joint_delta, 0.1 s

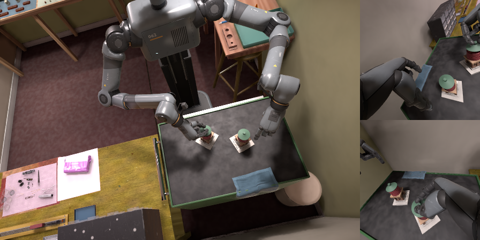R joints 24 39 -45 122 36 -61 86, 505 30 167, -17 70 -70, 97 -1 -25, 0, tips 16 35 124, 24 56 125, 6 45 63, -13 42 57. L joints 33 66 -25 106 79 -66 -2, 605 261 234, -4 -4 -100, -79 62 1, 57, tips 17 4 124, 28 -96 125, 6 -44 75, -13 -41 66. Torso joints 863. Base. Camera 872 -16 1167, -41 -5 -91, 25 95 -17

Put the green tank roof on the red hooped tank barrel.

R501500500499501500500501t505511497i499488495m500500500r500501500 L500500500499500500500499t500500500i500500500m500500500r500500500 B500500500
